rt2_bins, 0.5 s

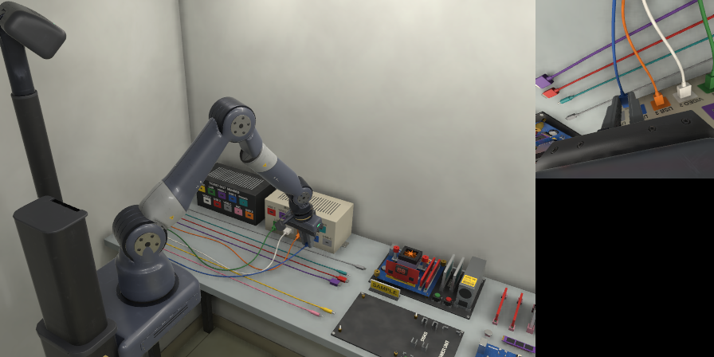R 542 -225 859, 25 -4 -97, 14 99 -1, 15. Base. Camera -652 -841 1825, 74 47 -48, 54 -84 -1

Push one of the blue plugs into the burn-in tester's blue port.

0 144 133 119 128 129 149 255 128 128 128
